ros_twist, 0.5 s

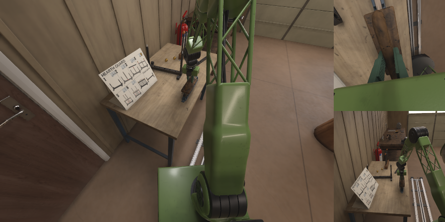R 796 -37 853, 7 -12 -99, -51 -86 7, 21. Base. Camera 13 192 1487, 62 -4 -78, -6 -100 0

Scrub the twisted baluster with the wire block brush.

twist: {linear: {x: 0.044, y: -0.026, z: 0.000}, angular: {x: 0.00, y: 0.00, z: 0.00}}
gripper: {position: 0.000}
cmd_vel: {linear: {x: 0.000, y: 0.000}, angular: {z: 0.000}}
